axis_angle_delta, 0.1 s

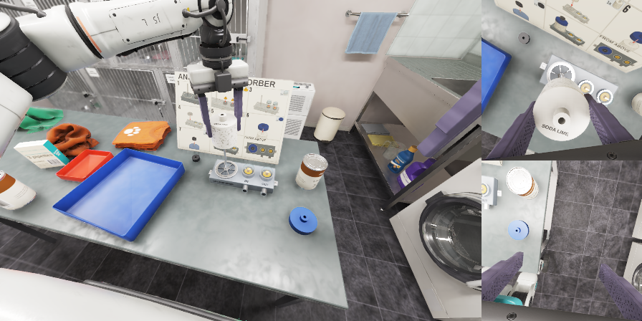R 404 -308 335, 0 0 -100, 0 -100 0, 128. L 524 147 236, 0 -1 -100, 56 -83 0, 75. Base. Camera 149 17 503, 69 15 -71, 21 -98 0

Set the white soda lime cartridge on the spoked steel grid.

right position: 0.0 0.0 0.0
left position: 1.4 0.8 -0.9; rotation: 0.03 -0.14 -0.99 3.5; gripper: 6.1
base: 0.0 0.0 0.0
